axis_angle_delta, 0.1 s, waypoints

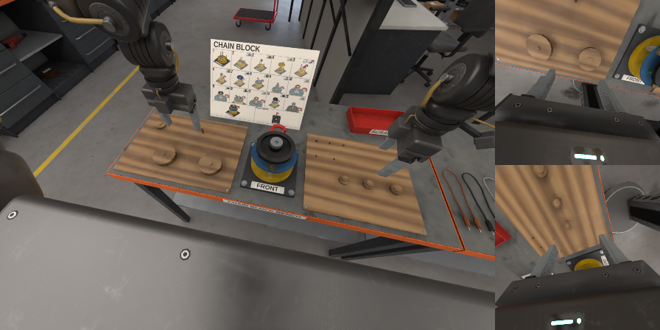R 426 -286 214, 0 1 -100, -98 20 0, 78. L 441 269 215, 0 1 -100, -3 -100 -1, 80. Base. Camera 117 12 588, 51 10 -85, 19 -98 0

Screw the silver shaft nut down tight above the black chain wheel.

right position: 0.0 -0.3 0.0; rotation: -0.43 0.20 0.88 0.3
left position: 0.0 0.2 0.0; rotation: -0.42 0.90 0.07 0.6
base: 0.0 0.0 0.0
